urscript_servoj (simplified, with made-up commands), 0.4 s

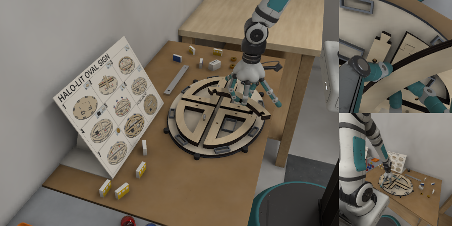R joints -11 17 139 3 24 -49, 393 82 97, 1 1 -100, 55 84 1, 30, tips 0 -20 146, 113 -36 129, 14 21 146, -14 20 146, -113 -36 129. Torso joints 763. Base. Camera 380 1117 786, 22 -77 -60, -96 -27 -1
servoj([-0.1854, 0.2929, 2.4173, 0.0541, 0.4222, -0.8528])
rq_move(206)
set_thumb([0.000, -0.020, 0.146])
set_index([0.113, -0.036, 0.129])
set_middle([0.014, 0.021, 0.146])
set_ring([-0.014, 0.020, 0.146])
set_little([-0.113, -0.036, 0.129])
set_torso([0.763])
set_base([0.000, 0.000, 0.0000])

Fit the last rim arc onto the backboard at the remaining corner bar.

servoj([0.0929, 0.2892, 2.4592, 0.0450, 0.3858, -0.6430])
rq_move(230)
set_thumb([0.000, -0.007, 0.139])
set_middle([0.011, 0.012, 0.142])
set_ring([-0.010, 0.010, 0.142])
set_base([0.000, 0.000, 0.0001])
